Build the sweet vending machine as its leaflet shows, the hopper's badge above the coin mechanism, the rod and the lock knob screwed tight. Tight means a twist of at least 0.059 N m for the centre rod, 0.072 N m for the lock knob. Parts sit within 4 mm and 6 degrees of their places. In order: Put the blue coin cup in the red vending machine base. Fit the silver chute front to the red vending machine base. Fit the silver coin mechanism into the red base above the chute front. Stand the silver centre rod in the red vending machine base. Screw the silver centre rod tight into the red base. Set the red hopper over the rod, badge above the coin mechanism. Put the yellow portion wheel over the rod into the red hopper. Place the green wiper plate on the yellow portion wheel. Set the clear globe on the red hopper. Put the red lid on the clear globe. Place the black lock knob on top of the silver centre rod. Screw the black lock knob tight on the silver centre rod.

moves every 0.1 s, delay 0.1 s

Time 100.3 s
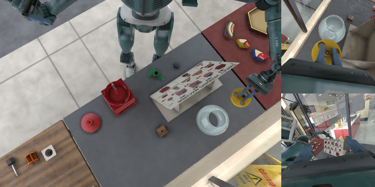C576 R430635358595507469469509405110e381702401 L625731302450571450429500570020e637672402

L469446506500504500500
L463449508500504501500
L457454510500504501500
L453459511500505501500
L449464512500505500500
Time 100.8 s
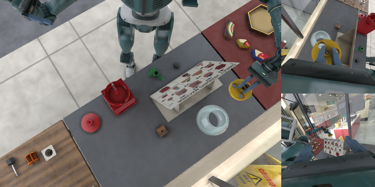C576 R430635358595507469469509405110e381702401 L607704307447571454435500576020e638670407

L446468512500505500500
L443472513500504501500
L441476513500504501500
L440479513500505501500
L440482513500505500500
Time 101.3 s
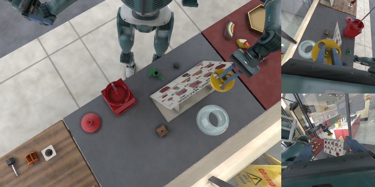C576 R430635358595507469469509405110e381702401 L578689314444571458441501581020e637670402

Re500501500 L439484513500505500500e494495472
L438486513500504501500
L437488512500504501500
L437492512500505500500
L437493511500505500500
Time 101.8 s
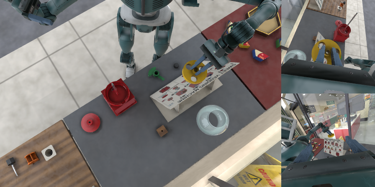C576 R430635358595507469469509405110e381702401 L545682321441572463448500585020e632666384

L437494510500504500500
L437496510500504501500e469485455
L436497509500504501500e464482456
L437499508500504500500
L437500507500505500500
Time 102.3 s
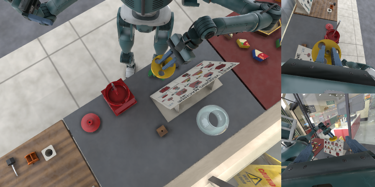C576 R430635358595507469469509405110e381702401 L508680327438572469455500589020e614659360

L438502506499505500500
L437503505499504500500
L437505504500504501500e444490473
L437506503500504501500
L439508500499504500500
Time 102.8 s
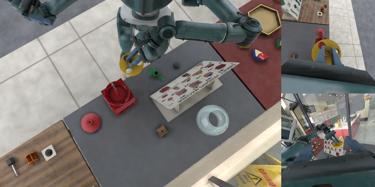C576 R430635358595507469469509405110e381702401 L478682330436572474462500593020e585653343

L441511499499504500500
L453514498500503500500
L468514497500502500500
L484509497
hold
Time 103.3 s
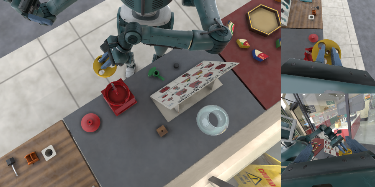C576 R430635358595507469469509405110e381702401 L453688330435573478468500595020e564656339

hold
hold
hold
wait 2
L501500499
hold
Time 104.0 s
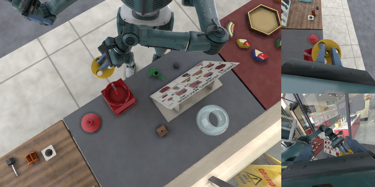C576 R430635358595507469469509405110e381702401 L453688329435572477467500595020e564656339

hold
hold
L507501488
L514502475
L518503467
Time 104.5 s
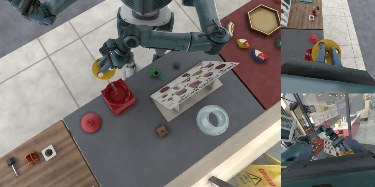C576 R430635359595507469469509405110e381702401 L456689324435572477467500595020e567657339

L518503469
L515504474
L511505480
L506506488
L502507495
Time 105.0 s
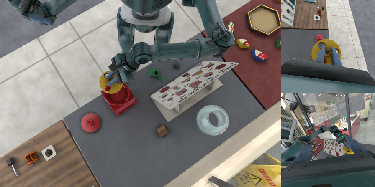C576 R430635358595507469469509405110e381702401 L463691312435572478468500595020e572662339

L500506498
L500506499
L500506500
L500506501
L500504501
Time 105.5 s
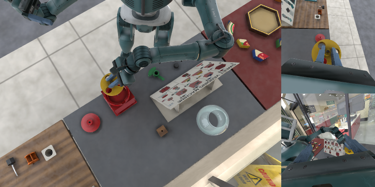C576 R430635358595507469469509405110e381702401 L463694311435572477467500595020e572663339

hold
hold
hold
L500515500e502504500
L500531501e501512499
L500539501500501500500e501517499
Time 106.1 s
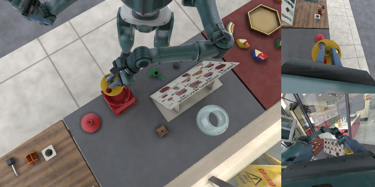C576 R430635359595507469469509405110e381702401 L463699311435572477467500594020e572666338

L501537501
L501538501
L500537501
L500538501
L500537502
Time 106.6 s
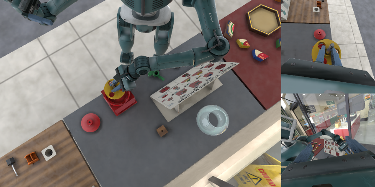C576 R430635358595507469469509405110e381702401 L463721311434572477468500595020e572676338

L500538502
L500535502
L500522502
L500508502
hold
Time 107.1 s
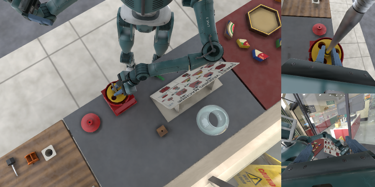C576 R430635358595507469469509405110e381702401 L463735311434572477467500594020e572684339

hold
L499511501
L499521501500499500500e496508501
L499520500500499500500
L499513501
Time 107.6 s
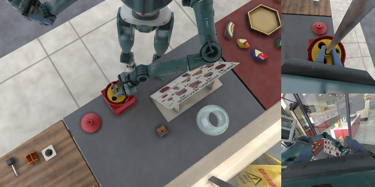C576 R430635358595507469469509405110e381702401 L462741311435572476466501594020e570687339

L500506501
hold
hold
L500503501
L500501501501500499518
hold
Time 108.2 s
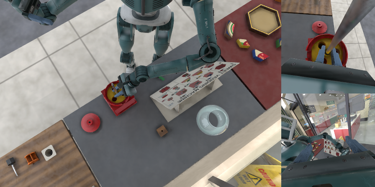C576 R430635358595507469469509405110e381702401 L462742311435572476466500594024e570687340

hold
hold
L502497500
L511489504
L522481508
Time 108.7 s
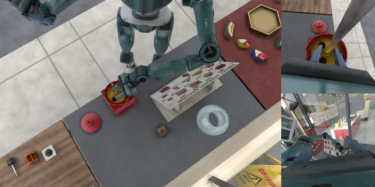C576 R429635358595507469469509405110e381702401 L464740312435572477466500594038e572686340

L527477509
L528479510500500500524
L528493514500502500500
L530510520500503500500
L536519525501504501500
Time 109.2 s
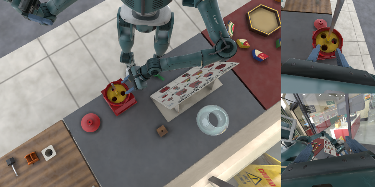C576 R430635358595507469469509405110e381702401 L479734319435572477468501595059e589683343

L541521528501505501500e540505520
L543522529500505500500e541502523
L543521530500505500500
L543521531501505501500
L543522530501505501500
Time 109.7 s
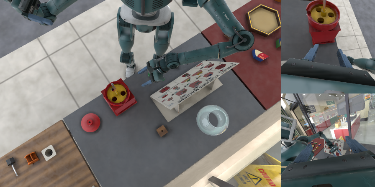C576 R430635358595507469469509405110e381702401 L502746333432571483476500597062e610685357

L543523530500505500500
L543525530500505500500
L541528530501505500500
L536531527501505501500e516494521
L523530520500504501500e507499510
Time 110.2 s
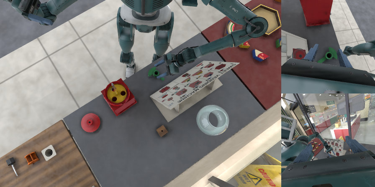C576 R430635359595507469469509405110e381702401 L523760349430571489485500599062e624684373

L512526511500503500500
L504516506
hold
hold
hold
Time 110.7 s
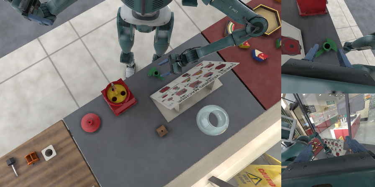C576 R430635358595507469469509405110e381702401 L526767352430571491487500599062e624685373

hold
hold
hold
L499500500
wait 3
L494510499500499500500
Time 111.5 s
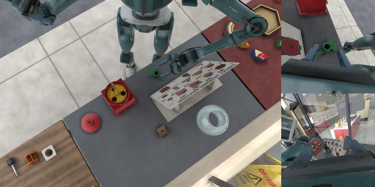C576 R430635358595507469469509405110e381702401 L526767351430571491487500599062e624685373

L488520498500498500500
L487523498500498500500
L489519498
L490517498
L491516498
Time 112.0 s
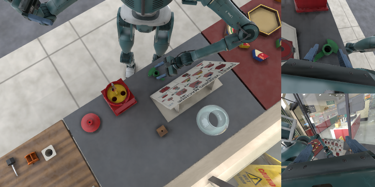C576 R430635358595507469469509405110e381702401 L520777350430571490485500599062e619697371

L494510499
hold
L500500500
hold
L500500500500500500460
L500500500500500500460
